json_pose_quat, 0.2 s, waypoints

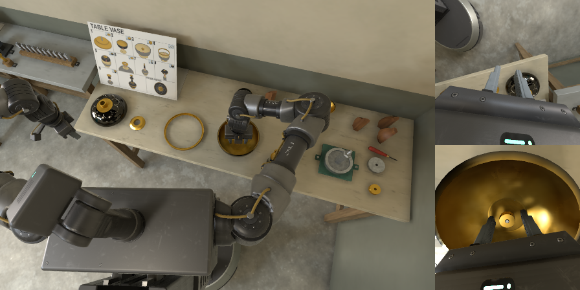R 444 -246 39, 0 0 -100, -1 -100 0, 55. L 417 415 182, 0 0 -100, 71 71 0, 31. Base. Camera 22 -217 1098, 35 5 -93, 2 -100 -5
{"right": {"position": [0.444, -0.246, 0.039], "rotation": [0.000, 1.000, -0.006, 0.001], "gripper": 0.055}, "left": {"position": [0.417, 0.415, 0.182], "rotation": [0.001, 0.383, 0.924, 0.001], "gripper": 0.031}, "base": [0.000, 0.000, 0.000]}

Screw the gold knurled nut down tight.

{"right": {"position": [0.444, -0.246, 0.040], "rotation": [0.000, 1.000, -0.002, 0.001], "gripper": 0.056}}
